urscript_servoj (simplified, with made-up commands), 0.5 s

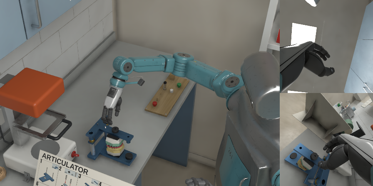R joints 68 67 -49 91 96 -73 -30, 503 -369 1116, 2 -3 -100, 67 74 -1, 41, tips 15 19 125, 24 75 125, 7 74 125. L joints 0 8 -1 138 6 25 -5, 384 216 1344, 85 -7 52, 53 9 -84, 36, tips 15 -21 124, 24 -72 126, 6 -72 125. Torso joints 386. Base. Camera 638 849 2207, -16 -77 -62, -98 20 0
right: servoj([1.1798, 1.1760, -0.8621, 1.5864, 1.6829, -1.2731, -0.5251])
right: rq_move(147)
right: set_thumb([0.015, 0.019, 0.125])
right: set_index([0.024, 0.075, 0.125])
right: set_middle([0.007, 0.074, 0.125])
left: servoj([0.0033, 0.1480, -0.0184, 2.4069, 0.1007, 0.4376, -0.0948])
left: rq_move(159)
left: set_thumb([0.015, -0.021, 0.124])
left: set_index([0.024, -0.072, 0.126])
left: set_middle([0.006, -0.072, 0.125])
set_torso([0.386])
set_base([0.000, 0.000, 0.0000])

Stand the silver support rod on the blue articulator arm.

right: servoj([0.9470, 1.1266, -0.4772, 1.6048, 1.4174, -1.3702, -0.3513])
right: rq_move(146)
right: set_thumb([0.014, 0.019, 0.125])
left: servoj([0.0012, 0.1473, -0.0190, 2.4058, 0.1003, 0.4392, -0.0953])
